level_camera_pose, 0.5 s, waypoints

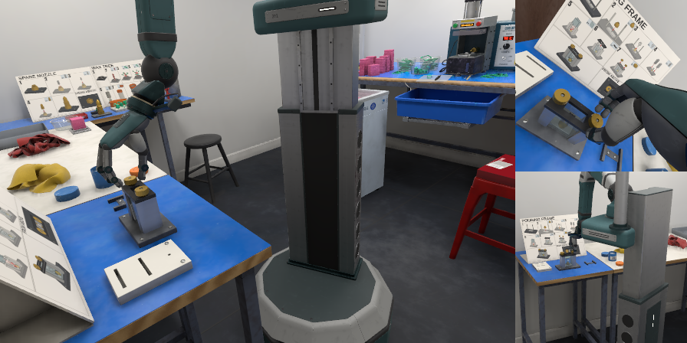R -301 257 636, -1 100 -5, -83 -3 -55, 32, tips 15 23 124, 21 70 125, 4 70 125. Base. Camera 1164, -4 39 92, 99 10 0
R425564409499600495417497445032t500500500i500500500m500500500 B500500500

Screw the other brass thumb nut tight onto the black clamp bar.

R425564409465593514458498409032t500499500
